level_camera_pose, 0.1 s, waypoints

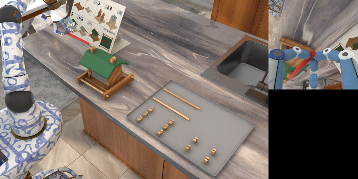R -363 832 1381, 30 95 -7, 63 -14 77, 10, tips 0 -16 132, 9 6 132, -9 7 132. Base. Camera 1941, 0 67 74, 100 0 0
R409708595530595493563486577010t500500500i500500500m500500500 B500500500

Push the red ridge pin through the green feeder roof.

R409709596530595493563486577000t500507495i499496499m501491497
